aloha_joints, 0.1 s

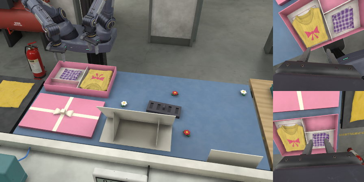R joints -11 49 28 76 -39 75 -132, 513 -8 230, 0 0 -100, 0 -100 0, 39. L joints -34 14 -25 116 -17 55 -9, 373 183 231, 0 0 -100, -48 -88 0, 55. Torso joints 557. Base. Camera 1756 721 1213, -72 -12 -69, -17 99 0
[-0.590, 0.246, -0.431, 2.027, -0.296, 0.969, -0.153, 0.50, -0.194, 0.852, 0.487, 1.325, -0.678, 1.316, -2.298, 0.36, 0.557, 0.000, 0.000, 0.000]

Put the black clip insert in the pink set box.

[-0.589, 0.245, -0.431, 2.027, -0.296, 0.969, -0.154, 0.50, -0.195, 0.852, 0.487, 1.324, -0.678, 1.317, -2.297, 0.36, 0.557, 0.008, 0.040, 0.000]
